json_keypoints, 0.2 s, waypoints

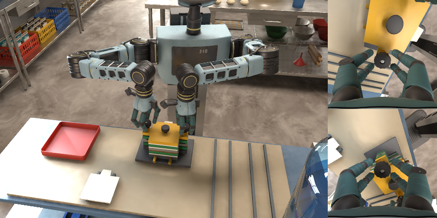R 397 -213 159, 0 0 -100, -78 63 0, 38, tips 19 -27 131, 19 27 131, -19 27 131, -19 -28 131. L 428 -68 160, 0 0 -100, -100 -9 0, 38, tips 19 27 131, 19 -27 131, -19 -27 131, -19 27 131. Base. Camera 1270 -171 897, -79 2 -61, 4 100 -1
{"right": {"points": [396.5, -213.3, 279.3, 419.3, -231.3, 159.2, 374.0, -195.0, 159.3], "thumb": [18.7, -27.1, 131.3], "index": [18.6, 27.1, 131.2], "middle": [-18.6, 26.8, 130.7], "ring": [-18.6, -27.7, 131.1]}, "left": {"points": [428.3, -67.8, 280.2, 399.3, -70.5, 160.3, 456.8, -65.2, 160.1], "thumb": [18.7, 27.2, 131.2], "index": [18.6, -26.8, 131.3], "middle": [-18.6, -27.5, 131.1], "ring": [-18.6, 27.3, 131.2]}, "base": [0.0, 0.0, 0.000]}

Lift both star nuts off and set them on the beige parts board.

{"right": {"points": [396.7, -213.4, 280.2, 400.3, -230.7, 160.1, 393.4, -195.8, 160.2], "thumb": [18.8, -15.1, 131.3], "index": [18.6, 15.1, 131.2], "middle": [-18.6, 15.8, 130.7], "ring": [-18.6, -15.7, 131.1]}, "left": {"points": [428.0, -68.4, 280.5, 413.1, -58.1, 160.6, 442.3, -78.2, 160.5], "thumb": [18.7, 15.2, 131.2], "index": [18.6, -14.8, 131.3], "middle": [-18.6, -15.5, 131.1], "ring": [-18.6, 15.4, 131.2]}, "base": [-0.4, -0.2, 0.000]}
